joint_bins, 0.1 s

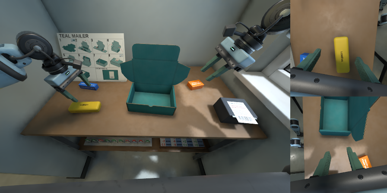R joints 148 60 -106 98 -59 74 -61, 535 -273 218, 12 44 -89, 98 7 17, 42. L joints 120 54 -81 99 -84 90 -63, 536 280 134, 4 -16 -99, -95 30 -9, 88. Torso joints 358. Base. Head -2 49. Camera 209 -3 456, 66 -3 -75, -4 -100 0

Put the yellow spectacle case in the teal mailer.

125 121 130 108 139 134 138 89 127 133 130 121 135 130 138 204 128 128 128 128 128 128
